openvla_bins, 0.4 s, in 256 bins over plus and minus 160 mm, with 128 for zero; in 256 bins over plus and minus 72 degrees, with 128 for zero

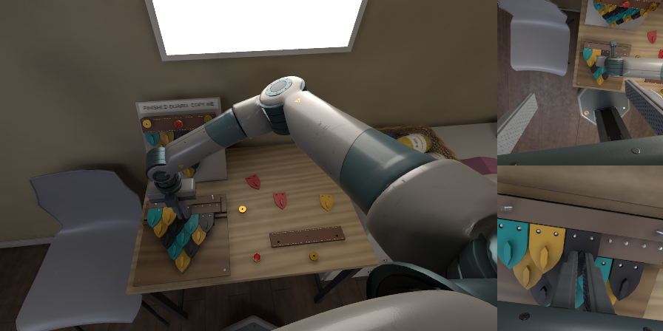R -219 163 791, 0 64 77, 99 -9 7, 9. L -361 -238 302, 0 64 77, 93 -28 24, 128. Base. Head -21 50. Camera 771, 0 -64 -77

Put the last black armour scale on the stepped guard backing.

128 128 128 128 128 128 56 128 128 128 128 128 128 255 128 128 128 128 128
